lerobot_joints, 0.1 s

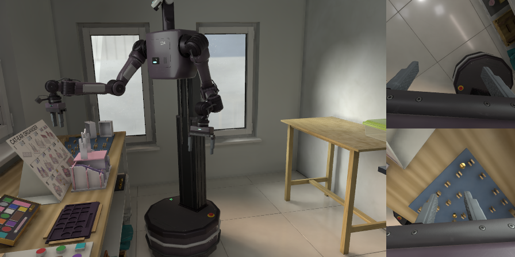R joints 37 7 2 61 27 -100 -44, 614 -325 950, -1 0 -100, 19 -98 -1, 45. L joints -31 -9 43 116 -61 -67 30, 244 370 832, 17 3 -99, 17 -99 0, 110. Torso joints 850. Base. Camera 1285 1210 1251, -74 -63 -22, -64 77 -3
{"right_j1.pos": 37.3, "right_j2.pos": 6.7, "right_j3.pos": 1.7, "right_j4.pos": 60.8, "right_j5.pos": 27.5, "right_j6.pos": -99.7, "right_j7.pos": -43.8, "right_grip.pos": 41, "left_j1.pos": -30.7, "left_j2.pos": -8.6, "left_j3.pos": 42.8, "left_j4.pos": 116.3, "left_j5.pos": -61.2, "left_j6.pos": -67.5, "left_j7.pos": 30.4, "left_grip.pos": 100, "t1.pos": 850.2, "forward.pos": 0.0, "left.pos": 0.0, "turn_left.pos": 0.0}

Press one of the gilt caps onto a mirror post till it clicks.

{"right_j1.pos": 32.0, "right_j2.pos": 6.9, "right_j3.pos": 5.6, "right_j4.pos": 62.4, "right_j5.pos": 30.7, "right_j6.pos": -96.1, "right_j7.pos": -41.2, "right_grip.pos": 41, "left_j1.pos": -30.7, "left_j2.pos": -8.5, "left_j3.pos": 42.7, "left_j4.pos": 116.2, "left_j5.pos": -61.2, "left_j6.pos": -67.5, "left_j7.pos": 30.4, "left_grip.pos": 100, "t1.pos": 850.2, "forward.pos": -0.2, "left.pos": 0.1, "turn_left.pos": 0.0}
